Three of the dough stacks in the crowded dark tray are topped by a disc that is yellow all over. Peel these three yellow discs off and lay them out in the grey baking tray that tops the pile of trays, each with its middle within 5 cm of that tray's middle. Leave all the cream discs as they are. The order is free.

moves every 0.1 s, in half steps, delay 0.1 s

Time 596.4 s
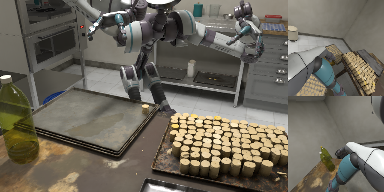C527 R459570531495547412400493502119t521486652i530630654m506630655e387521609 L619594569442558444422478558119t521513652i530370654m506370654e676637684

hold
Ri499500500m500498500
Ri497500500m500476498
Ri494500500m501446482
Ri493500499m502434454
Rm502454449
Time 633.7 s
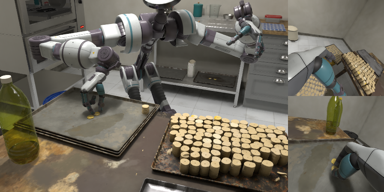C527 R443651515516595472414500449004t521541653i524576655m509555592e359603603 L619594569442558444422478558119t521513652i530370654m506370654e676637684

R504474499
R514470498497498500500
R528470496497496500500
R543474493494494500500
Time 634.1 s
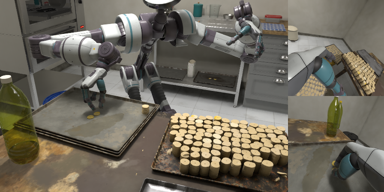C527 R445644515517594471415499448004t521541654i524575655m509555593e359601601 L619594569442559444422478558119t521513652i530370654m506370654e676637684

R554480491494492500500
R563484491492490500500
R570482487490490498500e533444453
R577480486490488498500
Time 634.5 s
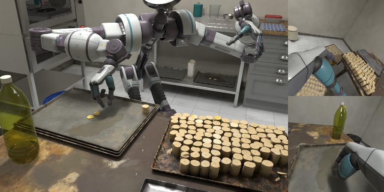C527 R457640513519593467418496443004t521541654i524575655m509555593e364590594 L619594569442559444422478558119t521513652i530370654m506370654e676637684

R584480485489488500500
R591476484487486498500
R597476484487486498500
R601476483489486500500
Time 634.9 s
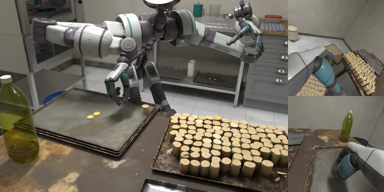C527 R475635509523589461423492436004t521541654i524575655m509555593e374576582 L619594569442559444422478558119t521513652i530370654m506370654e676637684

R603480482489486500500
R604486480493484498500
R604494480497484497500
R604498480499484499500e583466451
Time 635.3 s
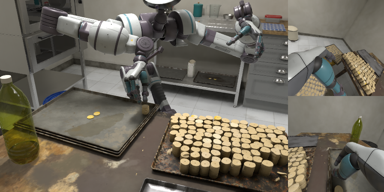C527 R498632505527587458431487429004t521541654i524575655m509555593e391562569 L619594569442559444422478558119t521513652i530370654m506370654e676637684

R604498480499484499500e583476454
R604498477501484499500
R604498477506484500500
R604500477508484503500
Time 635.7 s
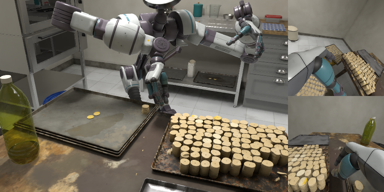C527 R517632501531587461438488423004t521541654i524575655m509555593e410555559 L619594569442559444422478558119t521513652i530370654m506370654e676637684

R606498476510486505500
R606498476513486505500e586490470
R604498477513484505500e576520465
R594500478511486503500e569524469
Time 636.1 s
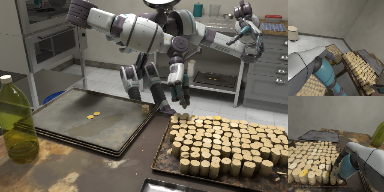C527 R543632496531591473448493415004t521541654i524575655m509555593e430550552 L619594569442559444422478558119t521513652i530370654m506370654e676637684

R584500479508488503500e563530471
R573498482508488503500e551534475
R563502486508490503500e548526481
R550506487504492502500e542518486
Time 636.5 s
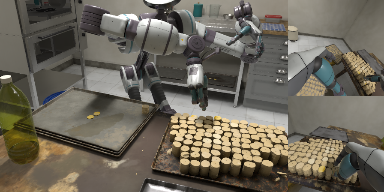C527 R561632493530594483456498410004t521541654i524575655m509555593e444557545 L619594569442559444422478558119t521513652i530370654m506370654e676637684

R537510490503494500500e526526487
R523512492503496500500e515534486
R512514495e506532489
hold
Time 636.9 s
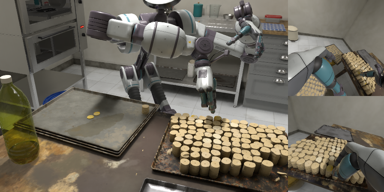C527 R568635491529595487459500409004t521541654i524575655m509555593e451562542 L619594569442559444422478558119t521513652i530370654m506370654e676637684

hold
hold
hold
R506504495500498500500
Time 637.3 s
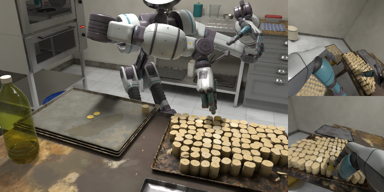C527 R568635491530595486459500409004t521541654i524575655m509555593e451564541 L619594569442558444422478558119t521513652i530370654m506370654e676637684

R510508488500494500500
R516512482500492500500
R518514481500490500500
R515518486e507520493
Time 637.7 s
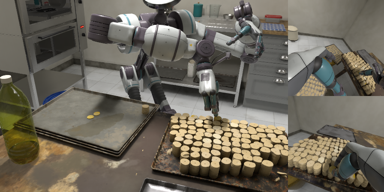C527 R571637488530595488463500407004t521541654i524575655m509555593e452565541 L619594569442559444422478558119t521513652i530370654m506370654e676637684

R507520493500496500500e502524493
R503516497
R499512499
R500506500
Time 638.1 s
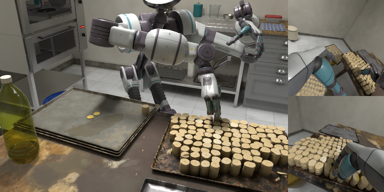C527 R572640487530595489466500406004t521541654i524575655m509555593e454568540 L619594569442559444422478558119t521513652i530370654m506370654e676637684

hold
hold
hold
Rt499501499
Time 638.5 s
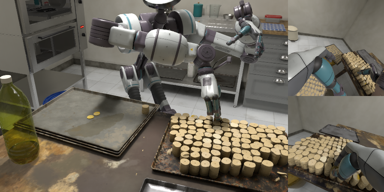C527 R572641487530595489466500406004t522541653i524575655m509555593e453569540 L619594569442558444422478558119t521513652i530370654m506370654e676637684

R500502500t499505500i500497500
R500500500i500496500
Ri501495500
R500500500t500506500i500501500
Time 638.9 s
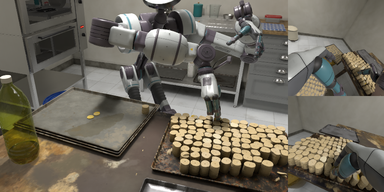C527 R572640487530595489466500406000t522544654i524573655m509555593e453569540 L619594569442558444422478558119t521513652i530370654m506370654e676637684

R500498500t500506500i500501500
R500496500t500502499i500498499
R500492500i501495499m500500499
R500488500m500500498
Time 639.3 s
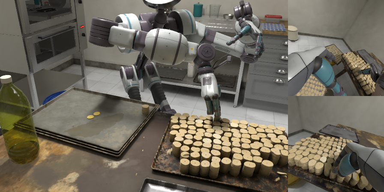C527 R572640487530595489466500406000t522547654i524574655m509555593e453568540 L619594569442558444422478558119t521513652i530370654m506370654e676637684

R500484500
R500482500m500500498
R500480500
R500482500
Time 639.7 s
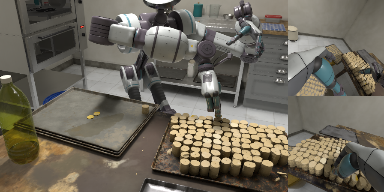C527 R572637487530595489466500406000t521546653i525572655m509555591e453567540 L619594569442558444422478558119t521513652i530370654m506370654e676637684

R500488500
hold
hold
hold
R496494501t500504499i500497499m500500499
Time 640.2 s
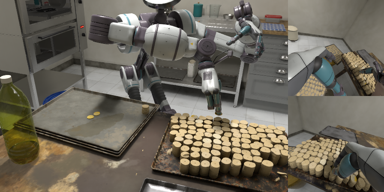C527 R572634487530595489466500406000t521546653i525572655m509555590e453565541 L619594569442558444422478558119t521513652i530370654m506370654e676637684

R489486502499500499500m500500498
R476482506496500498500m500500497
R464486508496500498500m500500497
R450492511496498498500t501504499e446502509
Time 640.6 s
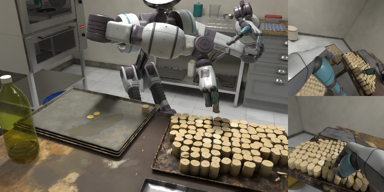C527 R569632488531594487466498406000t521546653i524572655m509555587e450564542 L619594569441558444422478558119t521513652i530370654m506370654e676637684

R440498512493498498500e432508511
R427502515492498497500e422512515
R419500518492498497500e409510522
R407500520489498497500e401512528
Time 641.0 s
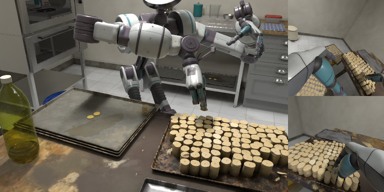C527 R555631490533593482467494406000t521547653i524572655m509555586e436565544 L619594569441558444422478558119t521513652i530370654m506370654e676637684

R401502523489498497500e391520535
R397502524489498497500e386528542
R394504524489498497500
R396502523489496497500
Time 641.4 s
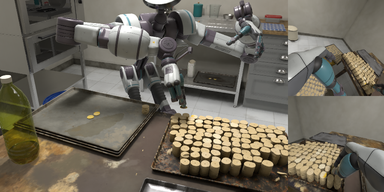C527 R534631495536590475468486406000t521547653i524571655m509555586e414569551 L619594569441558444422478558119t521513652i530370654m506370654e676637684

R396502523490496498500
R393502522492498500500
R396502523494498503500
R397502521496498504500
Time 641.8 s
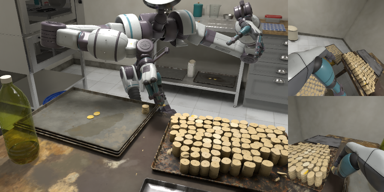C527 R515631499538587469470480407000t521547653i524571655m509555586e390577565 L619594569441558444422478558119t521513652i530370654m506370654e676637684

R397500521496498504500
R396502523498498504500
R394506521501498504500
R396512520506498503500
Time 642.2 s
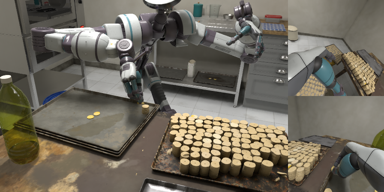C527 R490631505535588467472476407000t521547653i524571655m509555586e371587583 L619594569441558444422478558119t521513652i530370654m506370654e676637684

R397518518511498503500
R397522518514498503500
R399524517514498503500e459560592
R400524519515498502500e465548589
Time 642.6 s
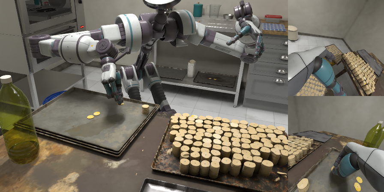C527 R468635509534591474474483405000t521547653i524571655m509555586e358602604 L619594569441558444422478558119t521513652i530370654m506370654e676637684

R400522519515498502500e474544584
R406522516515498502500
R415518513513498502500
R423520514513498502500
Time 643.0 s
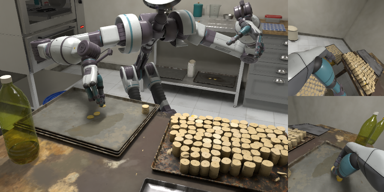C527 R448640513533593485476493403000t521547653i524571655m509555586e352612623 L619594569441558444422478558119t521513652i530370654m506370654e676637684

R434520511511498503500
R450526508508498503500
R464532506
R479534503504500502500
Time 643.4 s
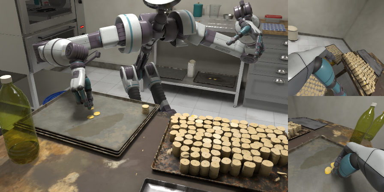C527 R436644516532594491478499403000t521547653i524571655m509555586e350618633 L619594569441558444422478558119t521513652i530370654m506370654e676637684

R490532501
R499524499
R500514500
R500506500
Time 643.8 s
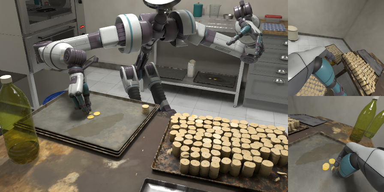C527 R433651516532595493478500403000t521547653i524571655m509555586e350619635 L619594569442559444422478558119t521513652i530370654m506370654e676637684

hold
hold
hold
R500500500t500502499
Rt500497500i500501500m500500502
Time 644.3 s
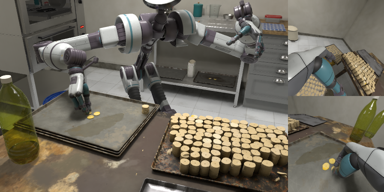C527 R433651516532595493478500403000t521547653i524572655m509555586e350620635 L619594569442558444422478558119t521513652i530370654m506370654e676637684

R500498500t500492500i499505500m500500503
Rt500491500i499507500m500500506
Rm500499504
Rm500500503
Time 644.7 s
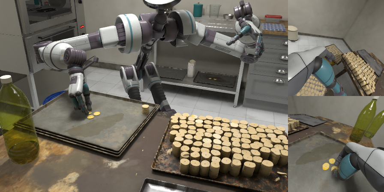C527 R433651516531595493478500403006t521540653i524577655m509554591e350620635 L619594569442558444422478558119t521513652i530370654m506370654e676637684

R500494500e497492503
R500488500
R501480501
R501474501
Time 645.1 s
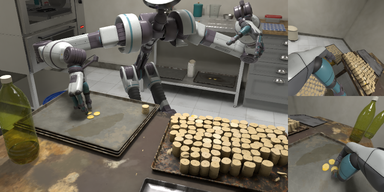C527 R433649516532595493477500403008t521538653i523578655m509555592e350618635 L619594569442558444422478558119t521513652i530370654m506370654e676637684

R500464500497500500500
R500458500494500500500
R501452504491500502500
R503446506487500504500
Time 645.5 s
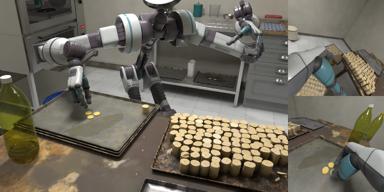C527 R433641517531594490477497403008t521538653i523578655m509555593e350619635 L619594569442558444422478558119t521513652i530370654m506370654e676637684

R501444507481500503500
R501446510477500505500e501506516
R502444511476500506500
R504444513476500506500
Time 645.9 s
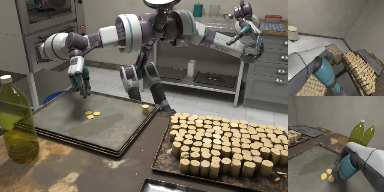C527 R433629518528593477478483404008t521538653i523578655m509555593e350621637 L619594569442559444422478558119t521513652i530370654m506370654e676637684

R504446510476500506500
R501456507480500505500
R500468506484500504500
R501480504490500501500
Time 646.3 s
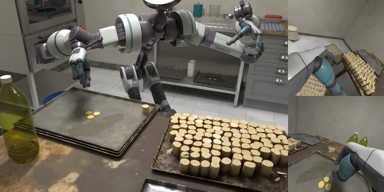C527 R433618519524589462479467408008t521538653i523578655m509555593e350623640 L619594569441558444422478558119t521513652i530370654m506370654e676637684

R501490501494500500500
hold
hold
hold
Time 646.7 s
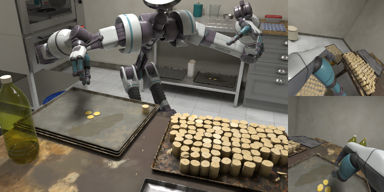C527 R433616519524588459479463410008t521538653i523578655m509555593e350625641 L619594569442558444422478558119t521513652i530370654m506370654e676637684

hold
hold
hold
hold
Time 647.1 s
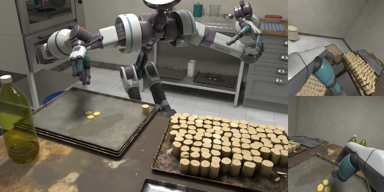C527 R433616519524588459479463409008t521538653i523578655m509555593e350625641 L619594569442558444422478558119t521513652i530370654m506370654e676637684

hold
hold
hold
hold
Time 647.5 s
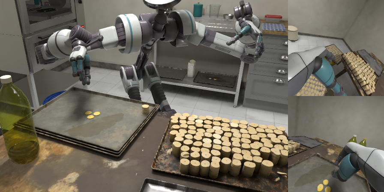C527 R433616519524588459479463409008t521538653i523578655m509555593e350625641 L619594569442558444422478558119t521513652i530370654m506370654e676637684

done
